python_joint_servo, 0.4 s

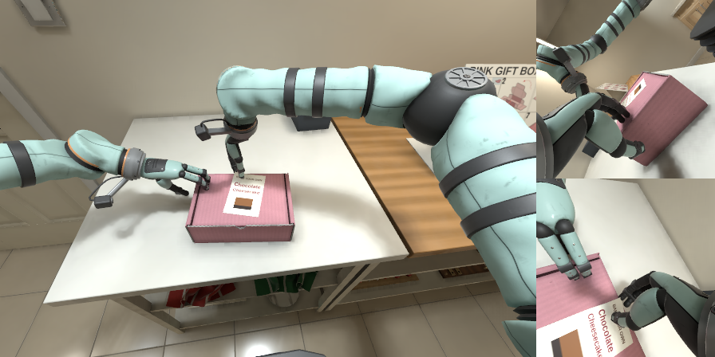R joints 107 35 -85 82 117 -89 82, 533 -2 951, -39 -10 -91, 89 22 -41, 20, tips 12 24 104, 18 57 106, 4 55 105. L joints 93 67 -98 96 -17 46 63, 507 103 932, 8 -46 -88, 9 89 -45, 45, tips 13 -11 104, 18 -68 105, 3 -68 105. Torso joints 203. Base. Head -8 38. Camera 169 -11 1323, 66 -11 -74, -14 -99 3
right.servo_j([1.861, 0.614, -1.488, 1.424, 2.049, -1.553, 1.424])
right.gripper.move(0.020)
right.move_thumb(0.012, 0.024, 0.104)
right.move_index(0.018, 0.057, 0.106)
right.move_middle(0.004, 0.055, 0.105)
left.servo_j([1.627, 1.175, -1.702, 1.672, -0.295, 0.802, 1.095])
left.gripper.move(0.045)
left.move_thumb(0.013, -0.011, 0.104)
left.move_index(0.018, -0.068, 0.105)
left.move_middle(0.003, -0.068, 0.105)
torso.move(0.203)
base.move(0.000, 0.000, 0.000)
head.move(-0.140, 0.657)

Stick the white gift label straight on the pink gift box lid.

right.servo_j([1.867, 0.618, -1.484, 1.429, 2.061, -1.558, 1.425])
right.gripper.move(0.003)
right.move_index(0.018, 0.045, 0.103)
left.servo_j([1.635, 1.159, -1.725, 1.669, -0.311, 0.781, 1.114])
left.gripper.move(0.030)
left.move_index(0.018, -0.063, 0.105)
left.move_middle(0.004, -0.063, 0.106)
